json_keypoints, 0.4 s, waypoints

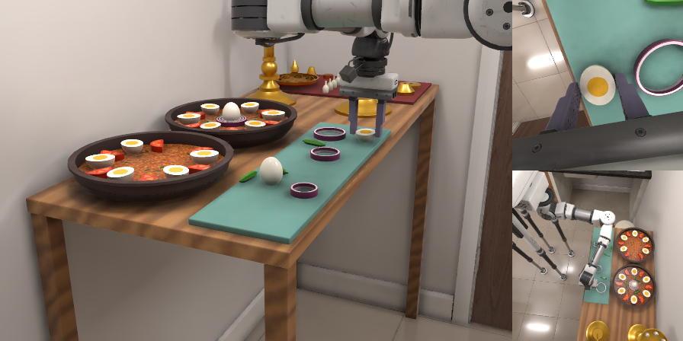R 567 -335 38, 1 1 -100, 99 12 1, 44. Base. Camera 75 839 411, 52 -78 -35, -84 -54 -2
{"arm": {"points": [566.0, -335.1, 158.4, 535.3, -338.2, 38.1, 598.8, -330.8, 38.7]}, "base": [0.0, 0.0, 0.000]}

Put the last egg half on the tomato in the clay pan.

{"arm": {"points": [566.5, -335.0, 159.0, 538.7, -337.8, 38.7, 596.3, -331.0, 39.2]}}
